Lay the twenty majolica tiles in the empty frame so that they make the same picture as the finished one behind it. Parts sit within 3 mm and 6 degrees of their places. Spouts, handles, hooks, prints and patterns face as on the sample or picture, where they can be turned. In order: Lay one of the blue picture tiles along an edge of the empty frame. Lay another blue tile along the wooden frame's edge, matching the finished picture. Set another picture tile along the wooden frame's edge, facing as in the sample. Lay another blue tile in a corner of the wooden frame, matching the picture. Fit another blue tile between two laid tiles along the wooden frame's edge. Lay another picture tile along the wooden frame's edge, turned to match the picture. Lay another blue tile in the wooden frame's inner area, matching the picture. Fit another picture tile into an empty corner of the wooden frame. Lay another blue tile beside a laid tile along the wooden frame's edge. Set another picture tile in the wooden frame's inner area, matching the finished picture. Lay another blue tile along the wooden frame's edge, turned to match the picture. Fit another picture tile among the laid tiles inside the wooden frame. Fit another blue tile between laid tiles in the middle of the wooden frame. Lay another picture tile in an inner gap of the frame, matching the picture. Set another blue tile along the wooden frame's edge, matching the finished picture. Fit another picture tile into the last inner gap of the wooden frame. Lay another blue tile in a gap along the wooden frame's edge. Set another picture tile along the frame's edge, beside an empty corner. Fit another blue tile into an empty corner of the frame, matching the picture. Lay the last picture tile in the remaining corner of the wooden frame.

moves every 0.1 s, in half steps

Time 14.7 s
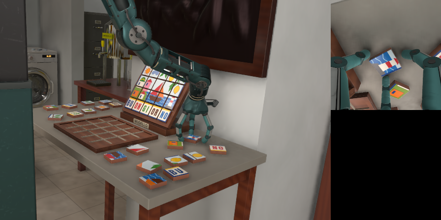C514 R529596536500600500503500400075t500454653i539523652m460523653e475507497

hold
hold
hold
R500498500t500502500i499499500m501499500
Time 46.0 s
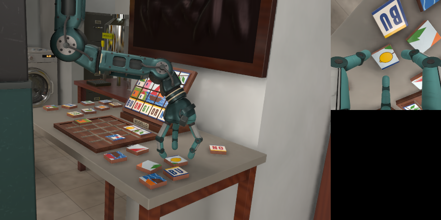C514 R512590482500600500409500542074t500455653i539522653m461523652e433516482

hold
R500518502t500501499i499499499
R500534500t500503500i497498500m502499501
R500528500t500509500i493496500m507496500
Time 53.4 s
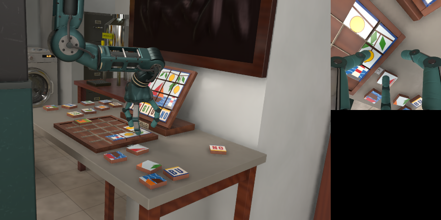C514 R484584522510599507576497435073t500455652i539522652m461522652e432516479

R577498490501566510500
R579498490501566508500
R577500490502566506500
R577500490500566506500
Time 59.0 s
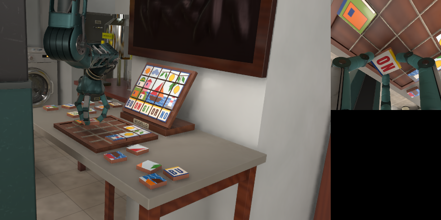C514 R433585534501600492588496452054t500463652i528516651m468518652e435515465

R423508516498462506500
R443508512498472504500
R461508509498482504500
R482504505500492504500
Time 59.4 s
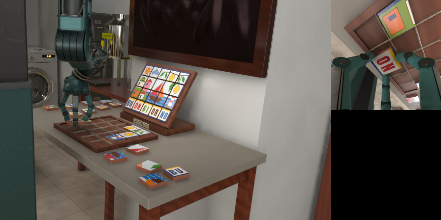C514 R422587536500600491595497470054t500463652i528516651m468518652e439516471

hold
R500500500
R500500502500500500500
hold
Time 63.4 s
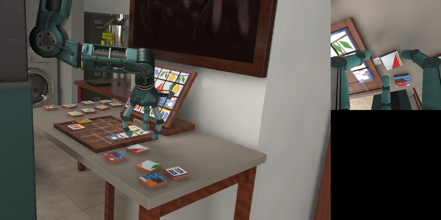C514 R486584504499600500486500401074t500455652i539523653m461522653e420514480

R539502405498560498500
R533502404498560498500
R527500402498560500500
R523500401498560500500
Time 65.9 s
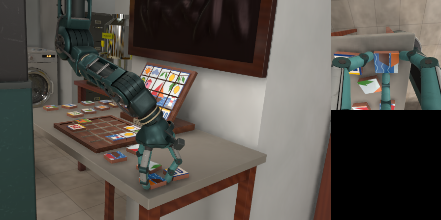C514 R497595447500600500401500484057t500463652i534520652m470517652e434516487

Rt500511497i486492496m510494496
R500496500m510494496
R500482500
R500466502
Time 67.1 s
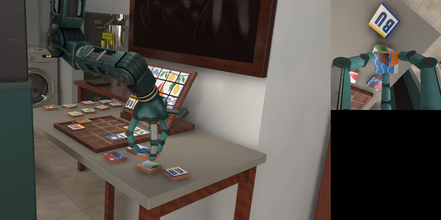C514 R492584467501600499433500426054t500464652i533519652m472516651e427515491

R483498565500436500500
R483500565500436498500
R483500565498438498500
R481500565498438500500
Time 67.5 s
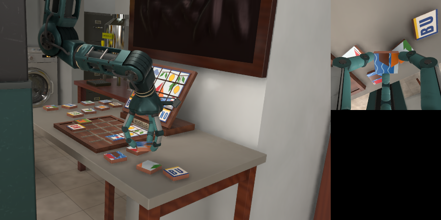C514 R488584481503600498476498403054t500464652i533519652m472516651e422514490

R479500563498438500500
R479500561498438498500
R478500558498438498500
R476500554496438500500t500510497i487492496m508495498
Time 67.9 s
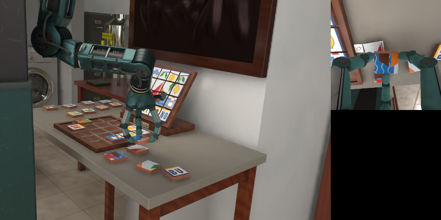C514 R483584495505600497524496403054t500464652i533519652m472516651e420514485

R472500552496436500500
R468500550496436498500
R464500547494438498500
R460500545494438500500
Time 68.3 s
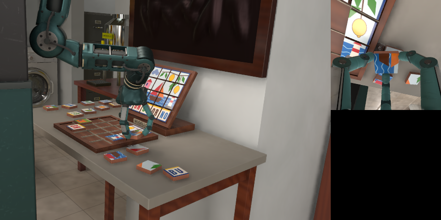C514 R476584505509599495567490426054t500464652i533519652m472516652e420514478

R457500545494438500500
R455500543492438499500
R451500542492438499500
R451502542490440499500
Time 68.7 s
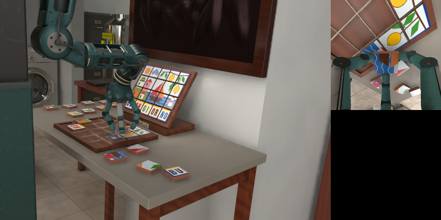C514 R465584515513599493593486466054t500464652i533519652m472516652e424514471

R447504542490440501500
R447504540490440501500
R453504535490446499500
R462504529490456499500
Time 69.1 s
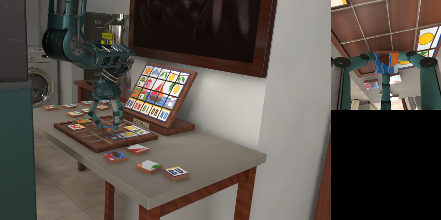C514 R455585523517598491598484509054t500464652i533519652m472516652e433515471

R470504522492468501500
R481502515496480502500
R491500507498490502500
R498500502
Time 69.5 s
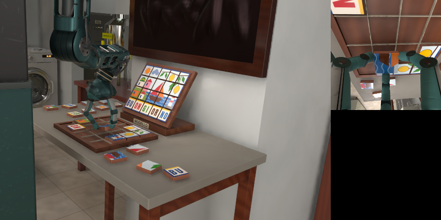C514 R452586526518598490596485523054t500464652i533519652m472516652e436516474

hold
hold
R498512500502500500500
R498524498
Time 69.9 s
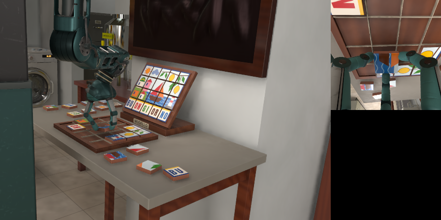C514 R451588526518598491596485523054t500464652i533519652m472516652e436516474

R498522498
R498514500
R496508502
R494504502500502500500t500507498i490493497m506497498
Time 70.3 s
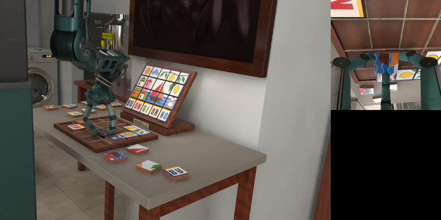C514 R451591526518598491596485523054t500464652i533519652m472516652e436516474

R496504502496502506500t500503499i497498499m502499499
R502506502491502509500t500499500i501500500m499500500
R502504502493500508500t500499500i501501500
Rt500498500i502501500m499501500
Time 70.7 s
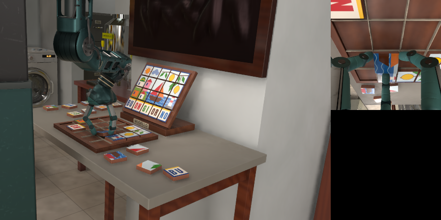C514 R450591526513598487597490522057t500462652i534519652m471517652e437516478

Rt500498500i503502501m498501500
Rt500496500i505503501m494503500
Rt500496500i506504501m494504500
R500500500t500496500i503502500
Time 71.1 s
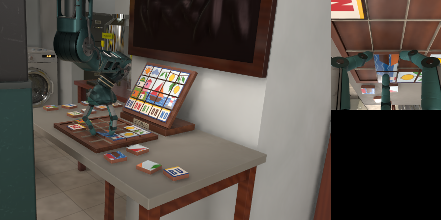C514 R450592526513598486597490523065t500459652i536521652m465520652e437516478

Rt500496500i504502500
Rt500496501m498501501
R500496502t500496501
R500478502t500496501
R500460500i501500500
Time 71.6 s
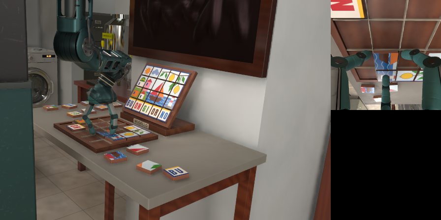C514 R451589526513598487597490523072t500455653i539523652m463522653e437516478

R511466491506500498500t500501500i498499500
R525480484514498495500t500499500i500500501m498501500
R542486477523494492500i501500500
R554486470529492486500t500499500
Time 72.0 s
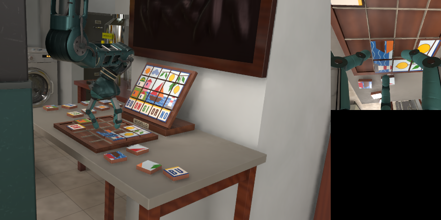C514 R456584523516599497596485523074t500454653i539523653m461522653e433515471

R565488461523490482500
R576490456515490481500
R582494450507488483500
R582496444501488482500
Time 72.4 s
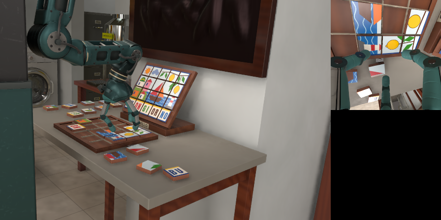C514 R472581514528595513591470528075t500454653i540523652m461523653e423514468

R579498434495488484500
R574498425489488485500
R568498417485488489500
R565500413482490495500
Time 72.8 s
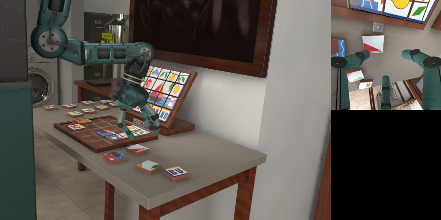C514 R488581498536593511585463538075t500454653i540523652m461523653e421514476

R563502410482490501500
R563504408482488505500
R561508408483488511500
R559512414485490517500
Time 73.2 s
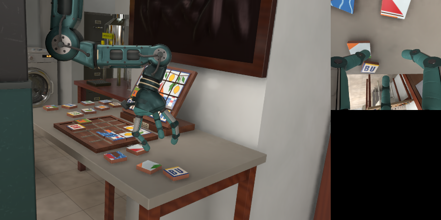C514 R501582478531595503582471549075t500454653i540523652m461523653e432516482

R552518426488492525500
R543522439492492529500
R534524454496494530500
R525522466500496528500
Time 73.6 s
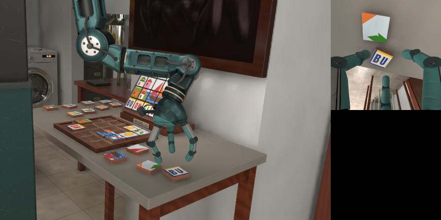C514 R510587464511599500583491555075t500454653i540523652m461523653e454515481

R516518477500498520500
R509512485499498512500
R505506492500498506500
hold
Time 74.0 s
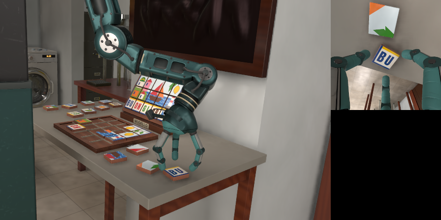C514 R512590460500600500582500557075t500454653i540523652m461523653e464513479

hold
hold
R500518500t500502500i498499500m502499500
R500534500500502500500t500506499i493496499m507496499
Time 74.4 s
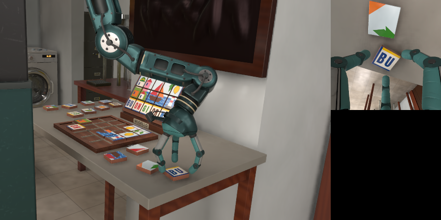C514 R512592460500600500582500557073t500455653i539523652m462522653e465512479

R500528500t500505500i496498500m504497500
R500514500t500509500i493496500m507496500
Rt500504500i496498500m504498500
Rt500505500i496498500m504498500
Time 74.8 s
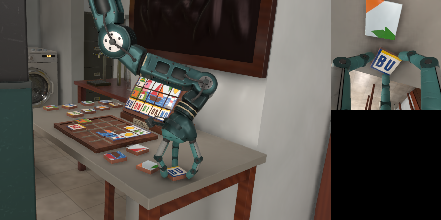C514 R512595460500600500583500556059t500463652i534519652m467519653e466512479

Rt500501500i498499500
R500502500t500505499i493496499m507496498
Rt500508498i489493497m512493496
R500500500t500509497i487492496m513492495
R500496500m513493496
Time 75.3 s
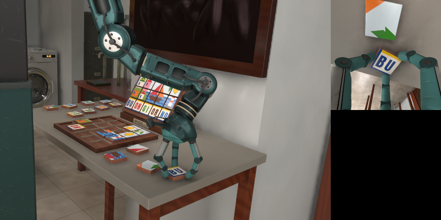C514 R512595460500600500583500556055t500467652i533519652m468518652e466512479

R500482500t500507498
R498466502
R498464506498502494500
R497470512499504486500
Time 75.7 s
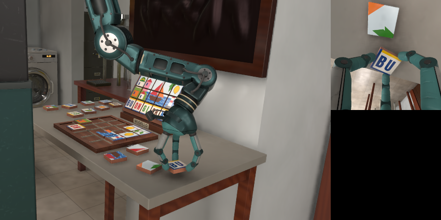C514 R512589461502600500583499555055t500467652i533519652m469518652e463513479

R493472519500508478500
R488470527498512470500
R479472537501516466500
R472476548507520464500
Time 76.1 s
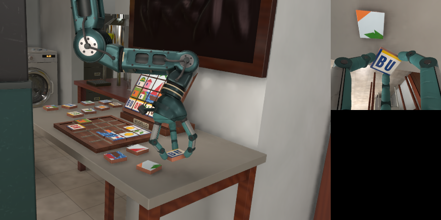C514 R510583467522597498586481548055t500467652i533519652m469518652e446516482

R463484563512526471500
R452492577517530481500
R444498584523532490500
R439500586526532496500
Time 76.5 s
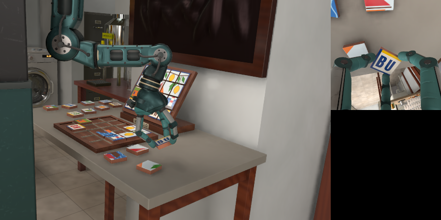C514 R500581483538592502589463525055t500467652i533519652m469518652e428516482

R436502583526532504500
R434504583523530512500
R434506581519528517500
R436508577516528523500
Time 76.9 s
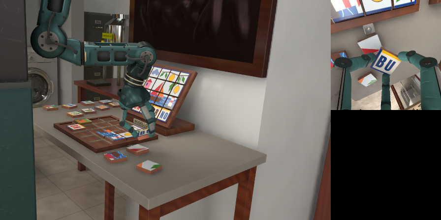C514 R485581501533594508594467497055t500467652i533519652m469518652e420514477

R436508575510528529500
R436510573504528530500
R435510569500526528500i487494496m513494496
R431510567498526524500i487494496m513494496
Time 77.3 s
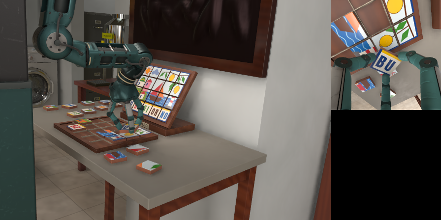C514 R470583517515599505596487476055t500467652i533519652m469518652e425515473

R425508563499528516500i487494496m513494496
R419504560499528508500i487494496m513494496
R416502554502526504500i487494496m513494496
R414502548504524500500i487494496m513494496
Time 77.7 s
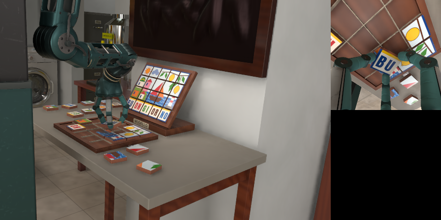C514 R453584529508600501590493456055t500467652i533519652m469518652e429514466

R414502544504524498500i487494496m513494496
R417502540504522498500i487494496m513494496
R421502536504522498500i487494496m513494496
R423504534504520498500i487494496m513494496
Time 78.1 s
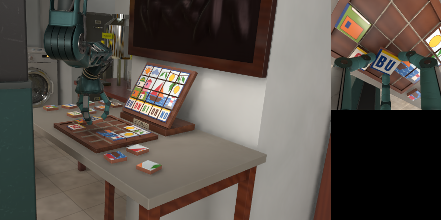C514 R435584538511599501580492441055t500467652i533519652m469518652e437514462

R421504534506520498500i487494496m513495496
R423504532506520498500i486494496m513495496
R432504527504516498500i486494496m513495496
R442504522502514498500i486494496m513495496
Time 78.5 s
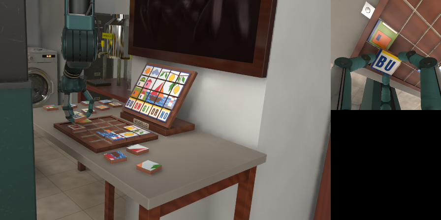C514 R419585545514599503571492430055t500467652i532519652m468518652e443515469

R459506515502510500500i486494496m513495496
R473504510502506500500i486494496m514495496
R488502505502504500500i486494496m514495496
Ri486494496m514495496
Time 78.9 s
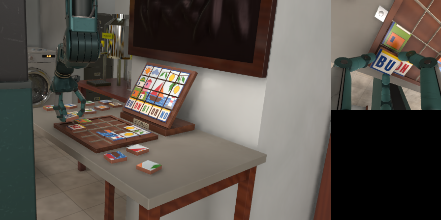C514 R412586547515599503567492426055t500467652i532519652m468518652e443516474

R500500498i486494496m514495496
Rt500506498i486495496m514495496
R500500500i486495496m514495496
R500512500i486495496m514495496
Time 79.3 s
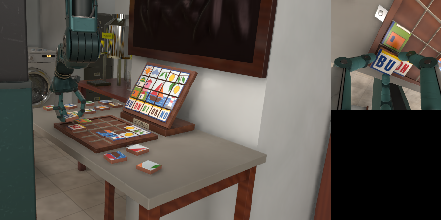C514 R412587547514599503567493426055t500467652i532519652m469518652e443516474

R500524498i486495496m514495496
R500522498i486495496m514495496
R498514500i486495496m514495496
R494506502i486495496m514495496
